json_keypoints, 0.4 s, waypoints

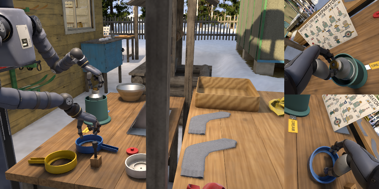R 441 -193 72, 0 1 -100, 82 57 1, 53, tips 15 12 125, 24 81 125, 7 81 125, -10 40 66, -21 39 60. L 435 145 217, 0 0 -100, -100 8 0, 25, tips 14 -27 125, 24 -67 126, 6 -66 125, -10 -40 61, -21 -40 55. Base. Camera 669 -1315 614, 3 96 -29, 100 -3 -1
{"right": {"points": [440.8, -193.6, 191.6, 411.0, -213.7, 71.4, 471.4, -171.9, 71.8], "thumb": [15.4, 12.3, 124.5], "index": [24.2, 80.7, 125.3], "middle": [6.6, 80.8, 125.0], "ring": [-9.9, 40.3, 65.9], "little": [-21.4, 39.3, 59.8]}, "left": {"points": [434.7, 145.7, 336.8, 412.3, 147.0, 216.8, 457.1, 143.3, 216.8], "thumb": [13.8, -26.5, 124.5], "index": [24.2, -66.8, 125.7], "middle": [6.5, -66.2, 124.8], "ring": [-9.7, -40.4, 61.0], "little": [-20.8, -39.9, 55.3]}, "base": [0.0, 0.0, 0.000]}

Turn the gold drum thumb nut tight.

{"right": {"points": [440.8, -193.6, 191.6, 410.9, -213.7, 71.4, 471.4, -171.8, 71.8], "thumb": [15.5, 12.4, 124.5], "little": [-21.2, 39.4, 59.9]}, "left": {"points": [434.6, 145.2, 335.7, 421.5, 152.1, 215.7, 447.6, 137.5, 215.7], "thumb": [15.6, -36.8, 122.5], "index": [23.1, -61.1, 124.6], "middle": [6.5, -63.9, 123.8], "ring": [-9.7, -40.4, 58.0], "little": [-21.1, -40.7, 52.0]}}
